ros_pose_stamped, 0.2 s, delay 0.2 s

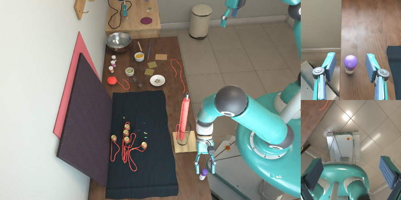R 505 -131 441, 0 0 -100, 0 -100 0, 96. L 207 427 101, -51 57 -64, 74 67 0, 55. Camera 156 790 1038, 43 -42 -80, -74 -67 -4
right_pose: {position: {x: 0.5047, y: -0.1308, z: 0.4408}, orientation: {x: -1.000, y: -0.001, z: 0.000, w: 0.000}}
right_gripper: {position: 0.0960}
left_pose: {position: {x: 0.2071, y: 0.4274, z: 0.1007}, orientation: {x: -0.368, y: -0.828, z: -0.173, w: 0.387}}
left_gripper: {position: 0.0546}

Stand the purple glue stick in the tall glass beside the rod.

right_pose: {position: {x: 0.5048, y: -0.1310, z: 0.4407}, orientation: {x: -1.000, y: -0.001, z: 0.000, w: 0.000}}
left_pose: {position: {x: 0.2077, y: 0.4274, z: 0.1005}, orientation: {x: -0.368, y: -0.828, z: -0.174, w: 0.386}}
left_gripper: {position: 0.0146}
